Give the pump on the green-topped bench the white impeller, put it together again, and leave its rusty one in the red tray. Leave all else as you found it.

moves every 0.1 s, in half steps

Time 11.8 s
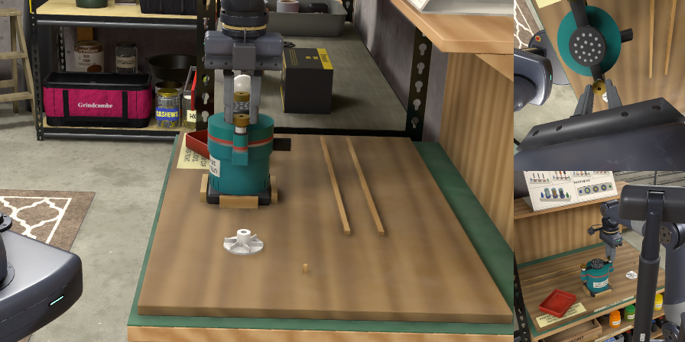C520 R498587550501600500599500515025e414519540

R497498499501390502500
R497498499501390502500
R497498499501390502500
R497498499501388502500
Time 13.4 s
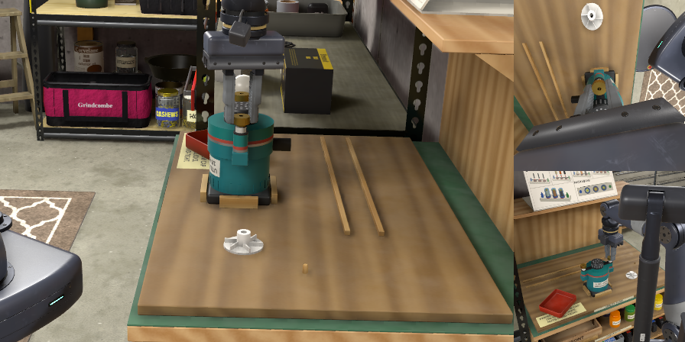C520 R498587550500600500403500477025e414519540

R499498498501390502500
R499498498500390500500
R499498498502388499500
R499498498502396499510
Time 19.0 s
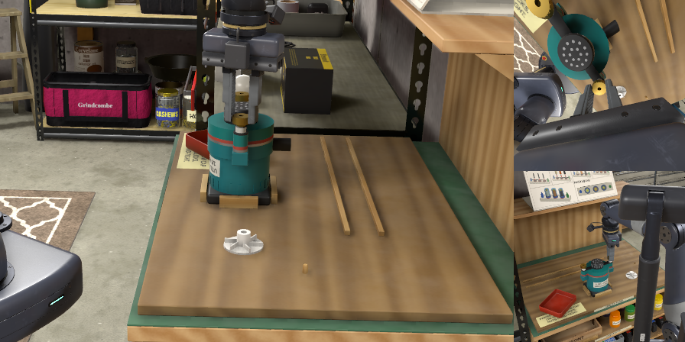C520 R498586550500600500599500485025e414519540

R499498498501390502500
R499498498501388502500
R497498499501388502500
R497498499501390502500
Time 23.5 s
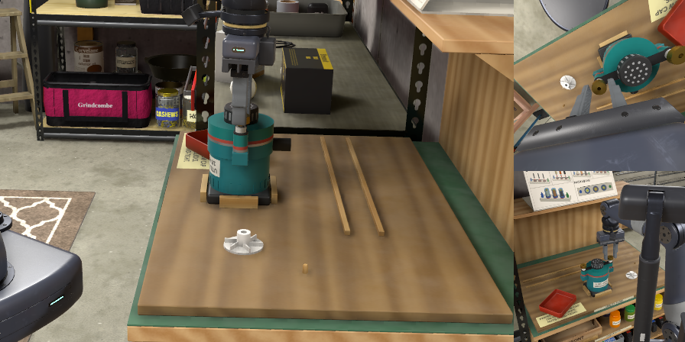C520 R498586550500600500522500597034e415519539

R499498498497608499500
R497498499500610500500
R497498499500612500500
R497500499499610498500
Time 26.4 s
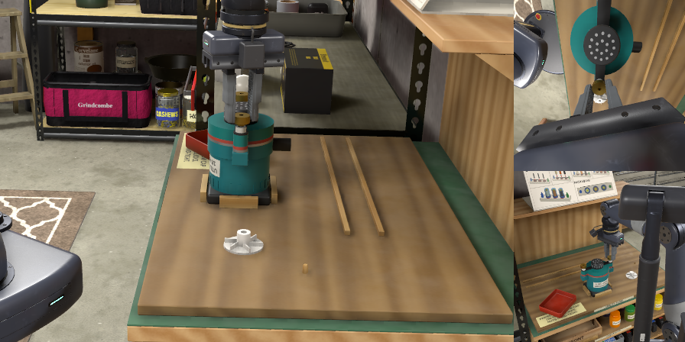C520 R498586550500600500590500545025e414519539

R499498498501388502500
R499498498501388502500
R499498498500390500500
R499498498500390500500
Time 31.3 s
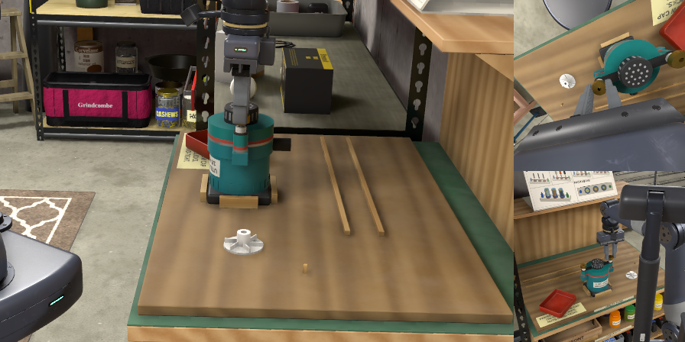C520 R498586550499600500507500600025e415519540

R499498498502458499490
R499498498502418499500
R499498498502404499500
R499498498502402499500
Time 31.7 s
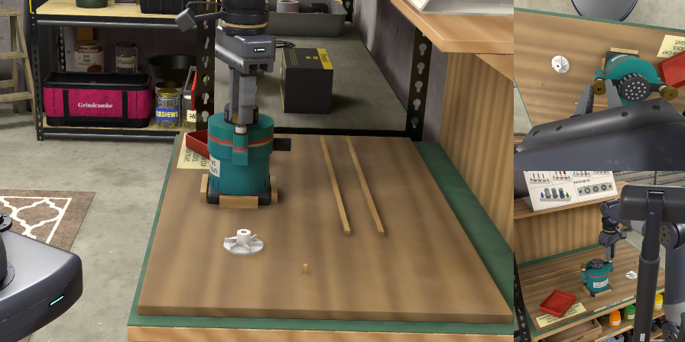C520 R498586550500600500452500588024e414519540

R499498498503402501500
R499498498503402501500
R499498498503402501500
R499498498501402502500
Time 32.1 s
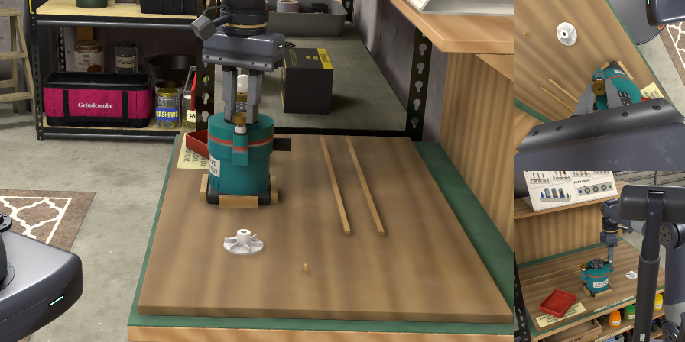C520 R498586550500600500405500532024e414519539

R497498499501402502500
R497498499501402502500
R497498499501402502500
R497498499501402502500
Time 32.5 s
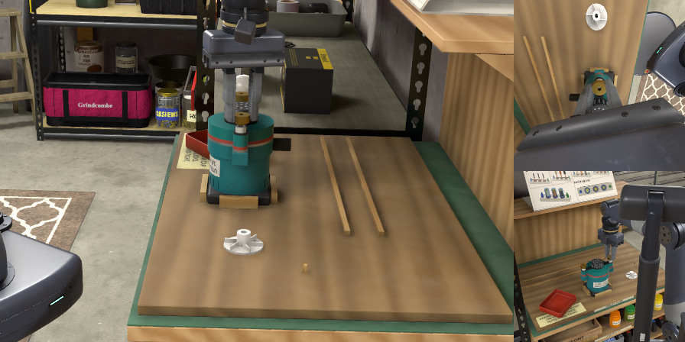C520 R498586550500600500408500461024e414519540

R497498499501402502500
R497498499501402502500
R497498499501404502500
R497498499501408502500
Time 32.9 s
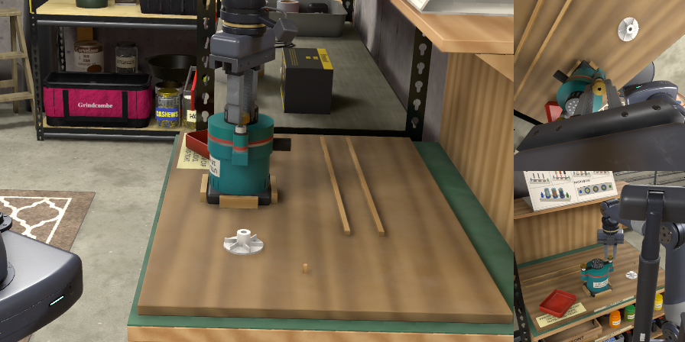C520 R498586550500600500457500409024e414519540

R499496498501442502500
R499492498
R497494499502498499500
hold
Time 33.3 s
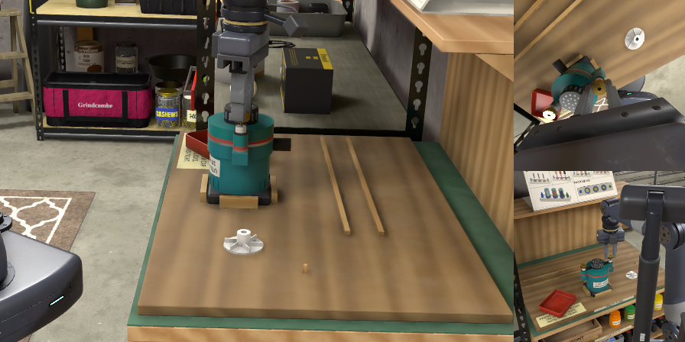C520 R498585550500600500474500404024e414519539

hold
hold
R499480498
R501462497500508500500
R505462493500546500500
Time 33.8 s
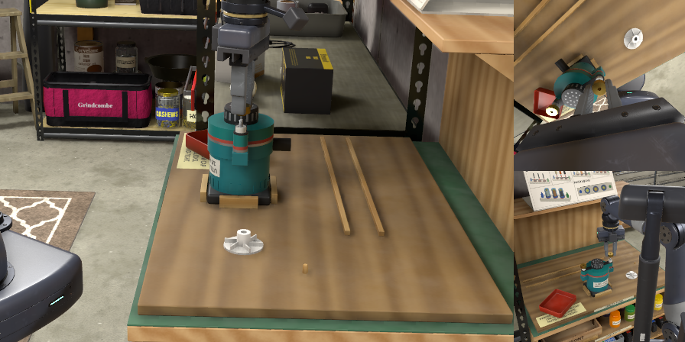C520 R498582550500600500473500404024e414519539

R512472484498586501500
R525486471498602501500
R536496458499606498500
R545506448499606498500
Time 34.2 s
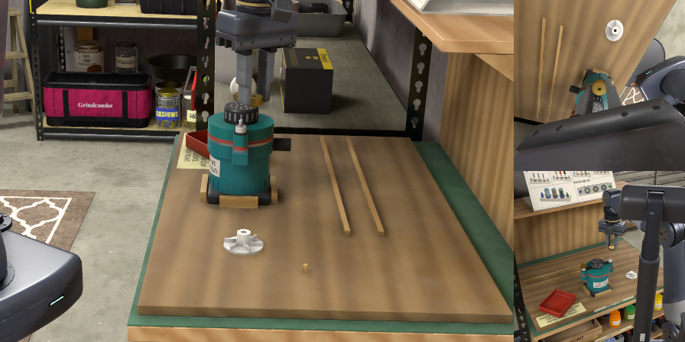C520 R503578544500600500416500446024e419520538

R550512446500606500500
R546528450500606500500
R534542459497606499500
R523558471497606499500
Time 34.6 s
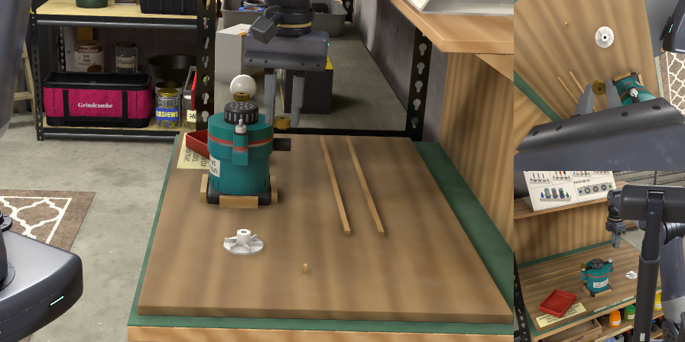C520 R513584533500600500403500523024e429524536

R514572483500606500500
R505580493500606500500
R499580498497604499500
R496582500497592499500
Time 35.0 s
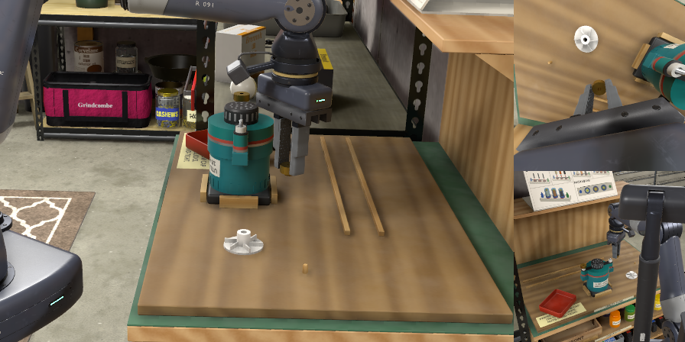C520 R516601531500600500448500586024e433526535

R496584500500576500500
R497576499502546499500
R497564499
R497542499
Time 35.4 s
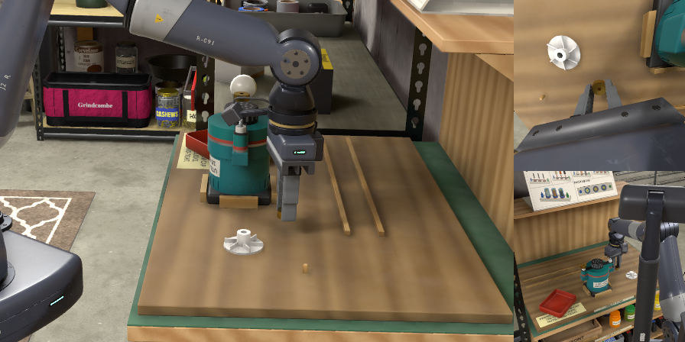C520 R515618531500600501483499598024e437528534

R497524499
R497510499
R497502499500500500514
hold
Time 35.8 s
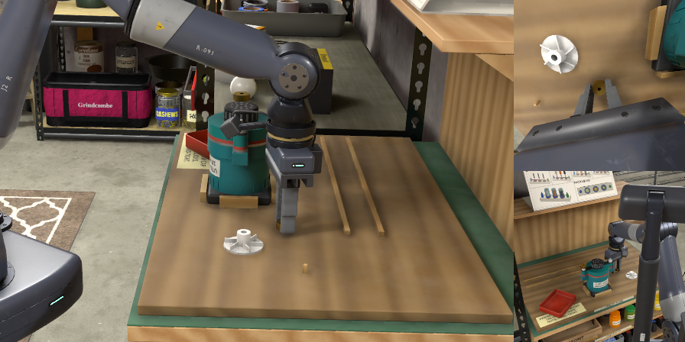C520 R515621531500600501483499598027e438529534

hold
hold
hold
hold
hold
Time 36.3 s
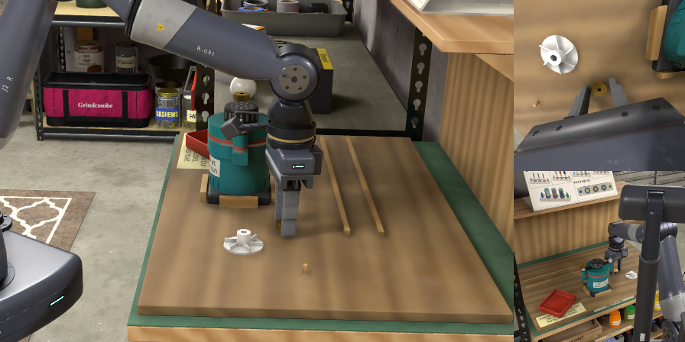C520 R515621531500600501483499598038e438529534

R499470498500510500500
R499442498500524500500
R499416498499550498500
R497400499498572501500
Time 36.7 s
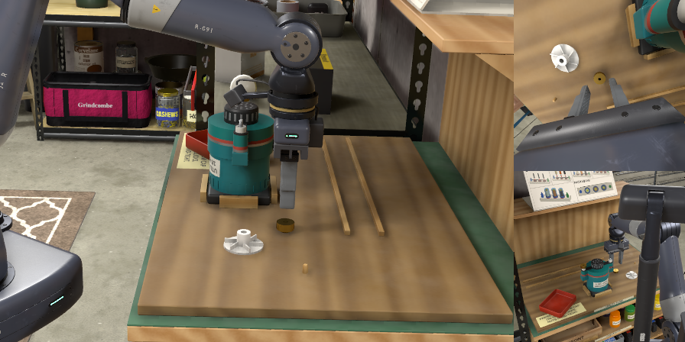C520 R515608531500600500510500600038e435527535

R498390501498584501500
R499390503500586500500
R492396515500586500500
R486406533500586500500
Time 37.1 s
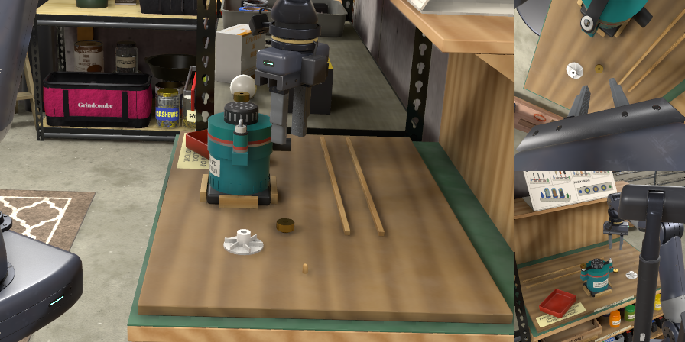C520 R514584534500600500568500573038e431525535

R478428560500588500500
R471454582500588500500
R465478594498586501500
R461492601498586501500
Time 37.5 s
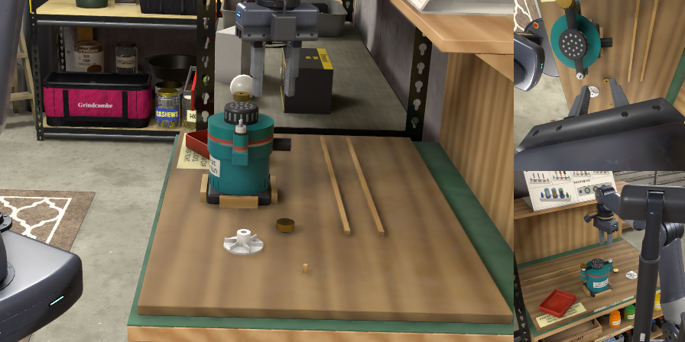C520 R508576552500600500598500517038e425523540

R462498602500586500500
R463498604501588497500
R465498599500588500500
R467498591500588500500
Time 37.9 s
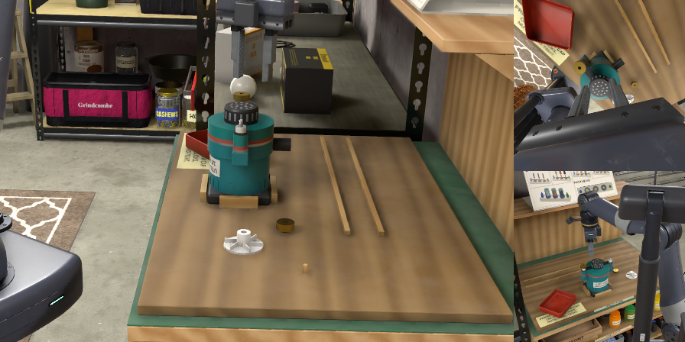C520 R501576574500600500589500454038e421521546

R474504569500588500500
R481508544502582499500
R492506518502550499500
R497502504500518500500
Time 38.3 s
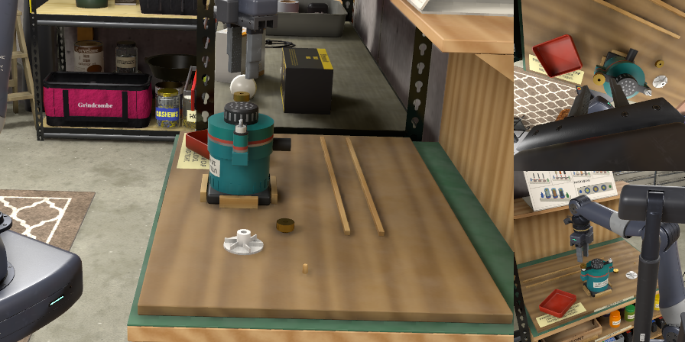C520 R498577583500600500558500419038e420521549

R499498498
hold
R499502498
R497518499
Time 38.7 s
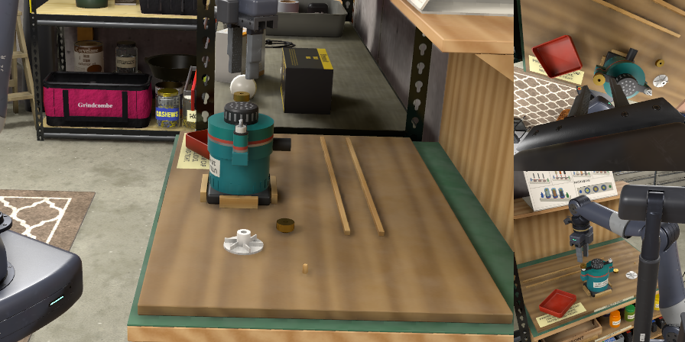C520 R498578583500600500558500419038e420521549

R497532499
R497534499
R497530499
R497524499
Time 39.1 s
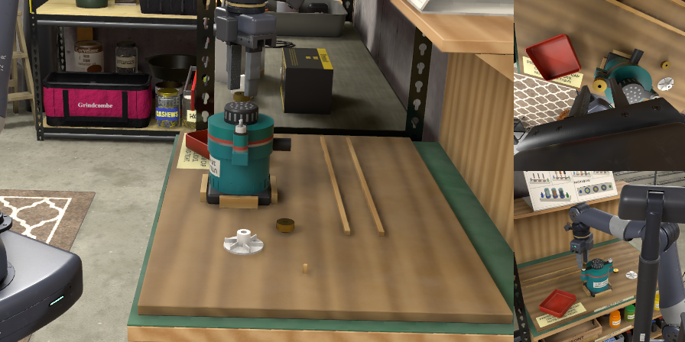C520 R497585583500600500558500419038e420521549

R499518498
R499510498
hold
hold
R499498498502500499474
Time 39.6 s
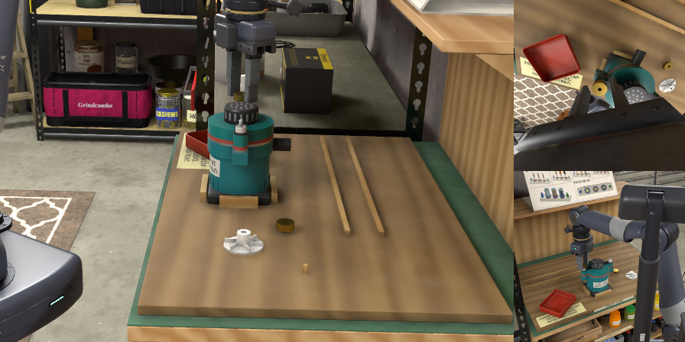C520 R497587583500600500558500419038e420522549

hold
hold
hold
hold
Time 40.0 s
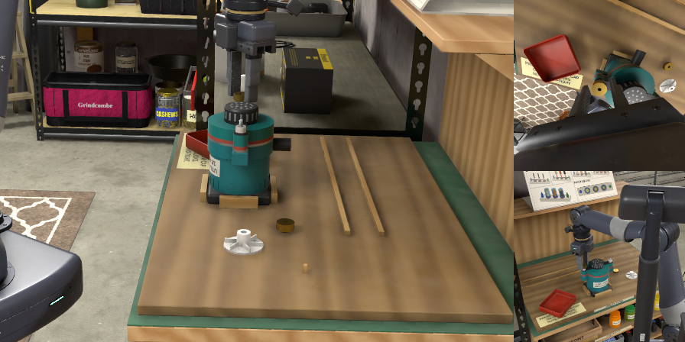C520 R498587583500600501558501419033e420521549

hold
hold
hold
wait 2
R497500499500454500500
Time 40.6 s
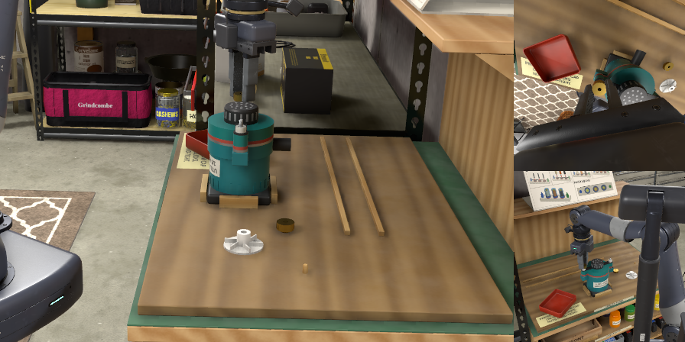C520 R498587583500600501558501419025e420521549

R497500499500408500500
R499500498500392500500
R499500498500390500500
R499500498500388500500
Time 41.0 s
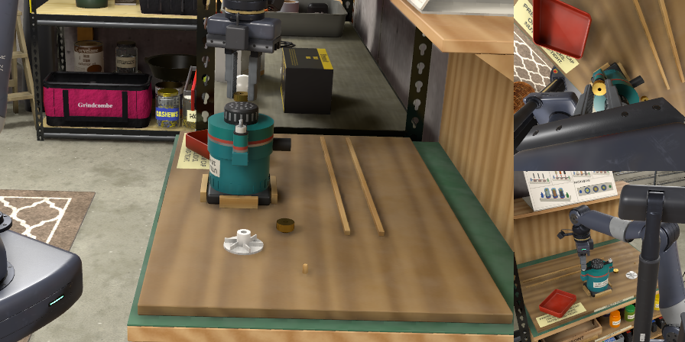C520 R497587583500600500598500480025e420521549

R499500498500388500500
R499498498501390502500
R501498497501388502500
R501498497501390502500
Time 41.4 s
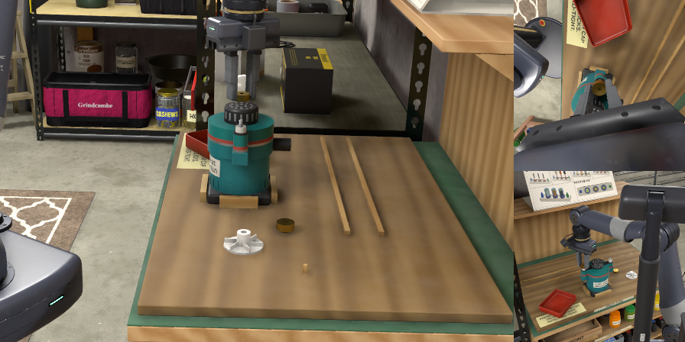C520 R497587583500600500586500550025e420521549

R501498497500390500500
R501498497500390500500
R502498499503390501500
R502498499503390501500
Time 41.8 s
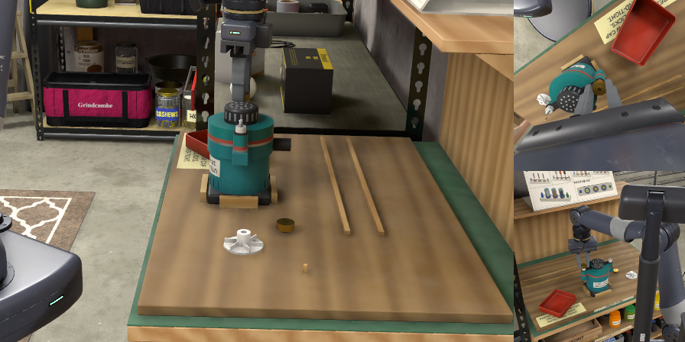C520 R497587583500600500511500599025e420521549

R502498499502390499500
R502498499502388499500
R503498501502388499500
R503498501502390499500
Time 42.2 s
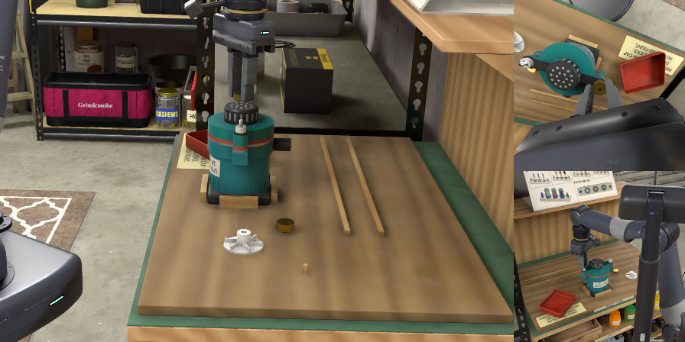C520 R497587583500600499433500575025e420521549

R501498502503390501500
R501498502503388501500
R501498502503390501500
R501498502503390501500
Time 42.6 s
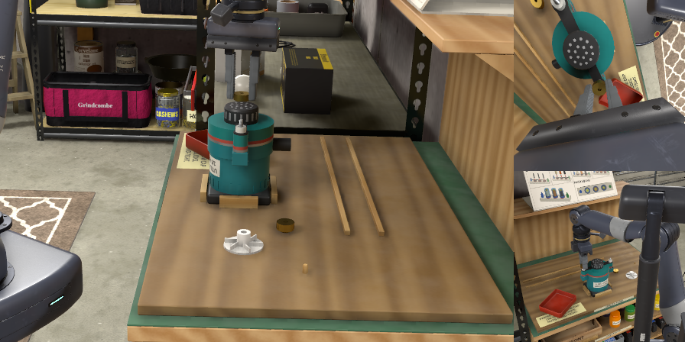C520 R497587582500600499400500502025e420521549

R499498503503388501500
R499498503503388501500
R498498501503390501500
R498498501501390502500
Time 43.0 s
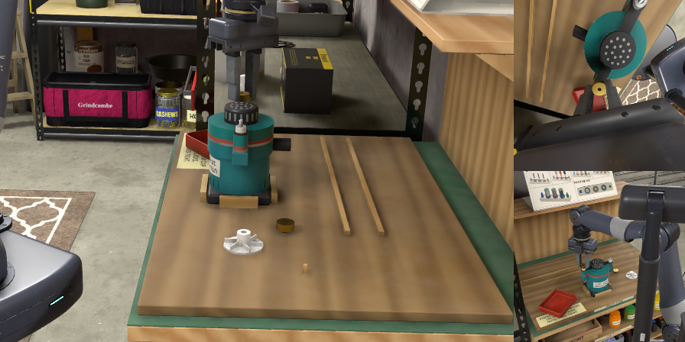C520 R498587583501600500431500427025e420521549

R498498501501388502500
R498498501501390502500
R498498501501398502510
R497498499501436502500
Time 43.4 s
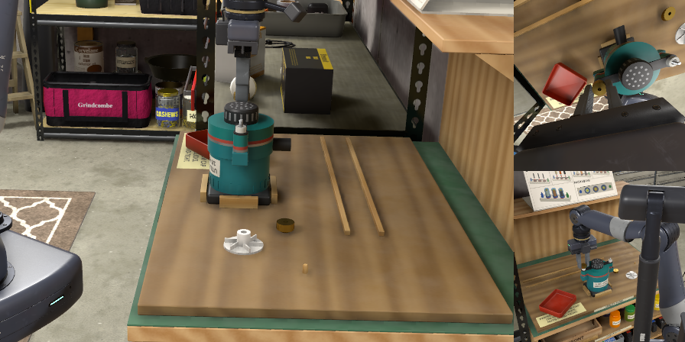C520 R498587583500600500506500400028e420521549

R497498499500476500500
hold
hold
hold
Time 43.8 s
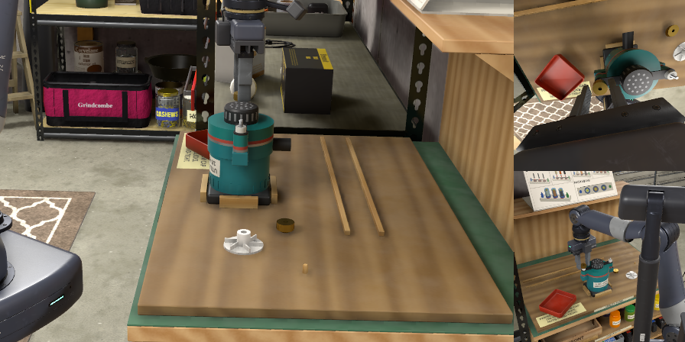C520 R497587583500600500517500401035e420521549

R499500498500548500500
R499500498500594500500
R499498498500608500500
R499498498500610500500
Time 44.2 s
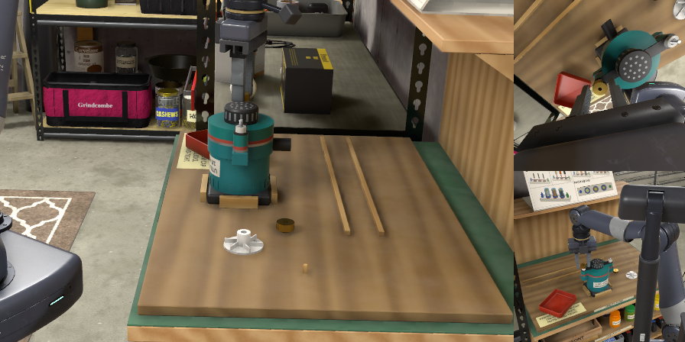C520 R498587583500600500463500407035e420521549

R497500499500610500500
R497500499499610498500
R499498498499610498500
R499498498500610500500
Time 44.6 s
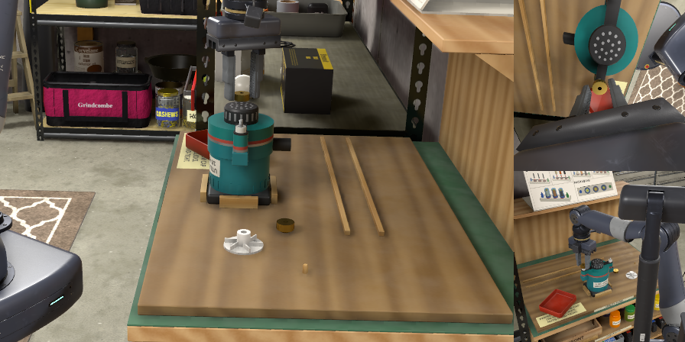C520 R498587583501600500406501465035e420521549

R499500498500610500500
R497500499500610500500
R497498499500610500500
R499498498500610500500
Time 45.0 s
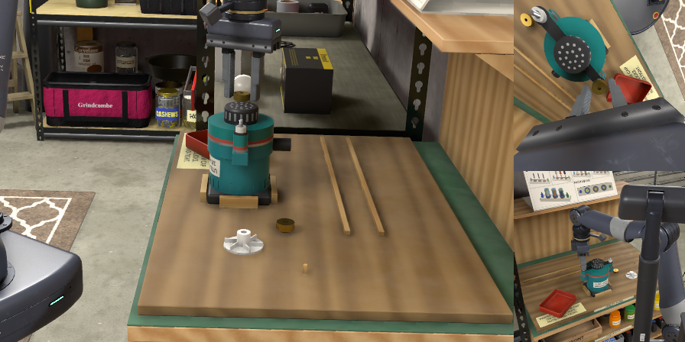C520 R497587583500600500411500545035e420521549

R499500498500610500500
R499500498500610500500
R497498499498608501500
R497498499498610501500
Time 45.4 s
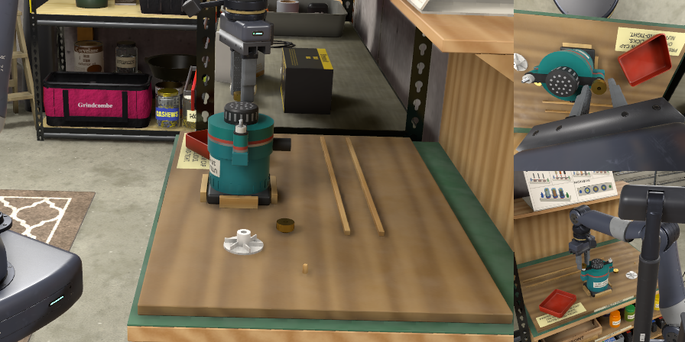C520 R497587583500600500472500596035e420521549

R499500498499610498500
R499500498499610498500
R499498498500610500500
R499498498500610500500
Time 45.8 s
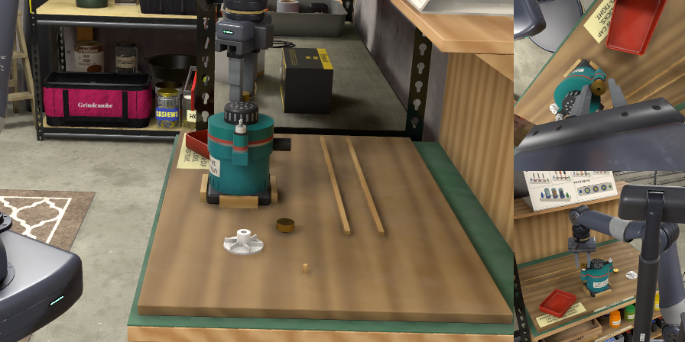C520 R498587583500600500553500585035e421522549

R499498498499610498500
R497500499499610498500
R497500499500610500500
R497498499500610500500
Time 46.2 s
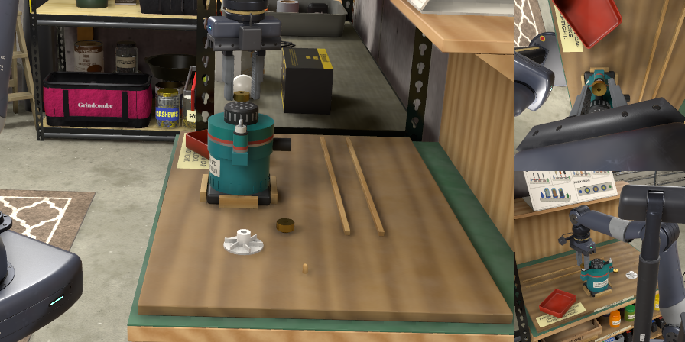C520 R497587583500600500598500519035e420521549

R499498498499610498500
R499498498499610498500
R499500498500610500500
R499500498500602500500
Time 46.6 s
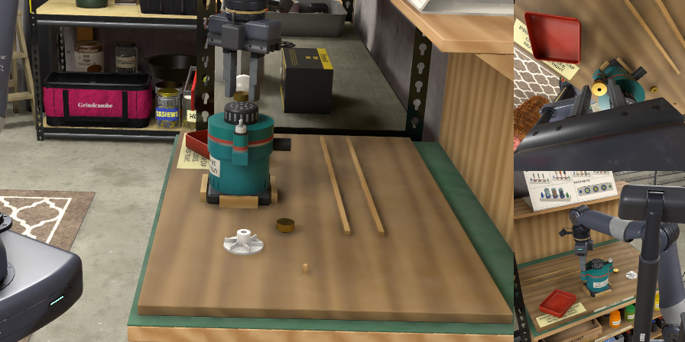C520 R498587583500600500580500440035e420521549

R497500499500564500500
R497498499
hold
R499498498499500498482
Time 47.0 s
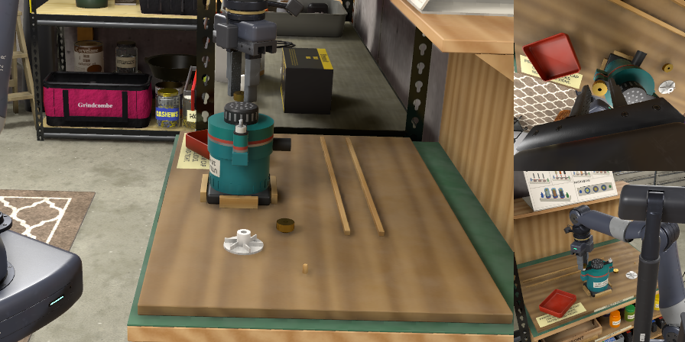C520 R497587583500600501560501420035e420521549

hold
R497498499500500500500
hold
hold
hold
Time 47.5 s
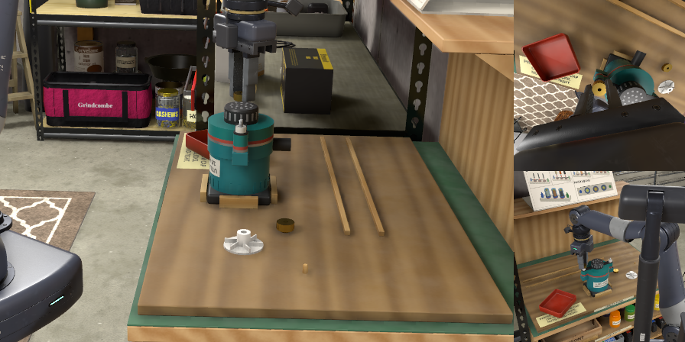C520 R498587583500600500560500420025e420521549

R497500499500454500490
R497500499501408502500
R499500498501390502500
R499500498501390502500
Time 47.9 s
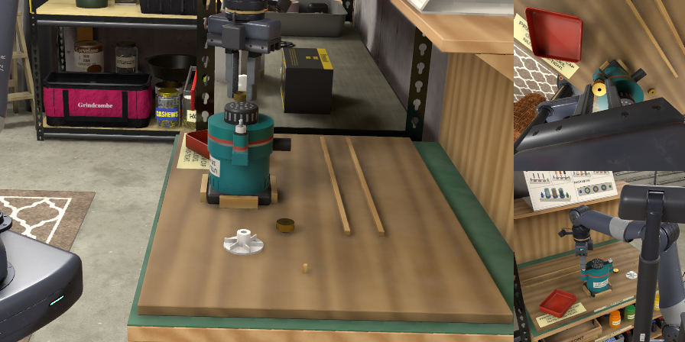C520 R497587583500600500593500462024e420521549

R499500498503390501500
R499498498503390501500
R499498498501390502500
R501498497501390502500
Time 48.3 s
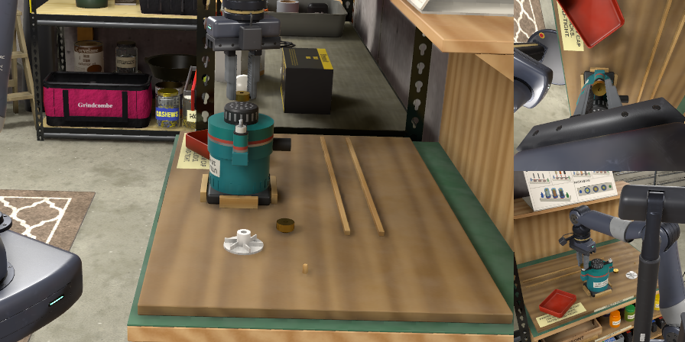C520 R497587583500600500590500543024e420521549

R501498497501390502500
R501498497500390500500
R501498497500390500500
R502498499500390500500
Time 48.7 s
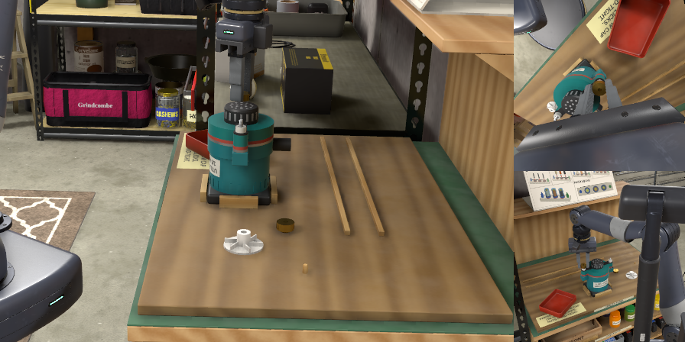C520 R497587583500600500529500596024e420521549

R502498499500390500500
R502498499503390501500
R502498499503388501500
R502498499502388499500
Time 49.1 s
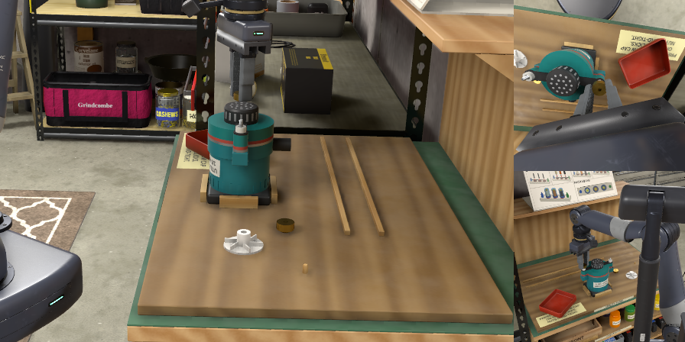C520 R497587583500600500449500586024e420521549

R503498501502390499500
R501498502502390499500
R501498502503390501500
R501498502503390501500
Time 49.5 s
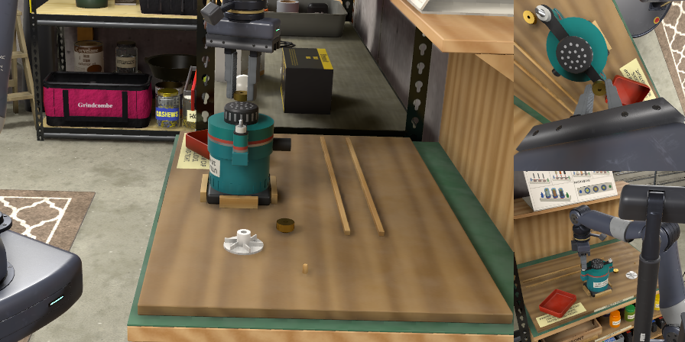C520 R497587583500600499402500521024e420521549

R501498502503390501500
R499498503503390501500
R498498501503390501500
R498498501503390501500
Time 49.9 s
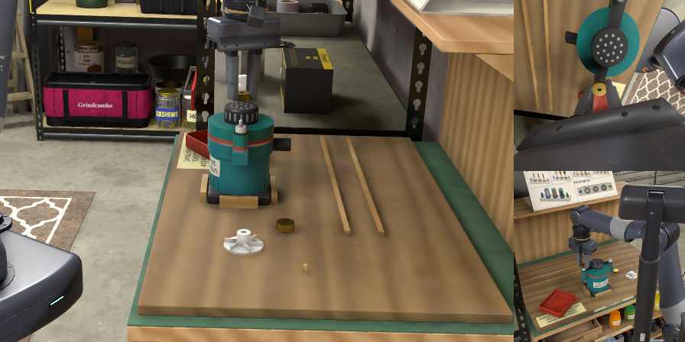C520 R497587583501600500419500442024e420521549

R498498501501390502500
R498498501501390502500
R498498501501388502500
R498498501501396502510
